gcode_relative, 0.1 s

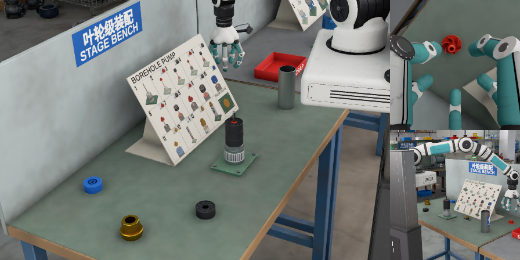R 543 -495 113, 0 1 -100, 33 94 1, 65, tips 0 -41 147, 39 -13 147, 24 33 147, -24 33 147, -38 -13 147. Base. Camera 9 1422 951, 29 -82 -49, -95 -30 -5

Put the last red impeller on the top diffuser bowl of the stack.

G91 G1 X0.7 Y-0.1 Z-6.6 A0.0 B0.0 C0.0 S65.6
